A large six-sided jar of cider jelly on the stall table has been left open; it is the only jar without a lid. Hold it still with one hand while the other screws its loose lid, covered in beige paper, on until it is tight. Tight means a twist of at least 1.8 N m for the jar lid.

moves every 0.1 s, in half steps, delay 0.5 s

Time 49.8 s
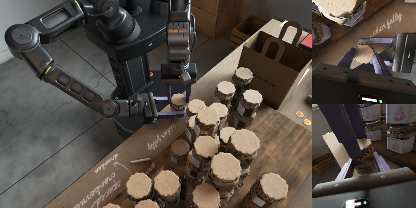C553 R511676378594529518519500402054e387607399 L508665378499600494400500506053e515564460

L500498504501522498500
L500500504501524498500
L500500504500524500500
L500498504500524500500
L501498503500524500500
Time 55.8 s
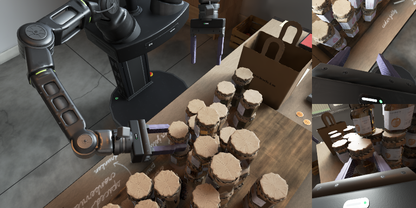C553 R508650332594529519520500402060e405599387 L535648405496586450407515533080e537537507

R480494499
R470492497
R459488497498500504500
R445484498499502506500
R435480501499504511500e479452525
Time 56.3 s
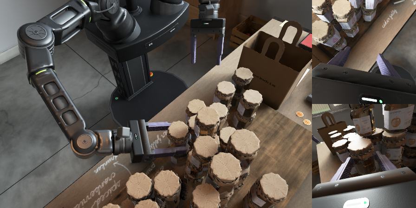C553 R507650331594529519520500402070e405599387 L535648405496586450407515533080e537537507

R428474509498506517500e476432535
R429472512497508521500
R436472513497508521500
R447478512498506517500
R466486510498502513500
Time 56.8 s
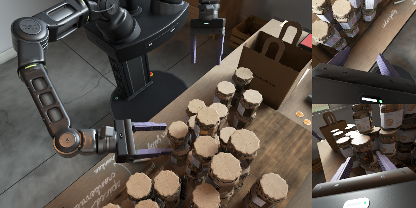C553 R494647330593533517518500402070e400593391 L535648405496586450407515533080e537537507

R482492505499500506500
R494494504499500502500
hold
hold
R501498503
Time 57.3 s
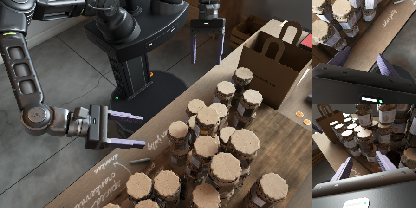C553 R478641333587549510511500401070e396577401 L535648405496586450407515533080e537537507

hold
hold
hold
hold
hold
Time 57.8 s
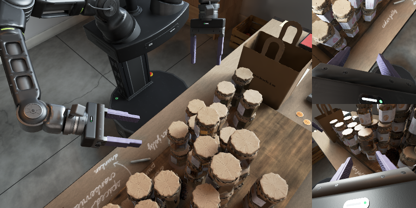C553 R478641333586550510511500401070e395576402 L535648405496586450407515533080e537537507

hold
hold
hold
hold
hold
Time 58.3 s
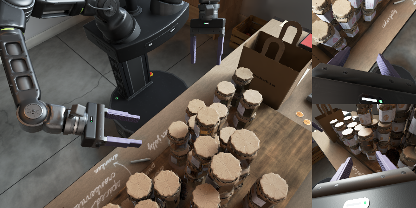C553 R478641333586550510511500401070e395576402 L535648405496586450407515533080e537537507

done
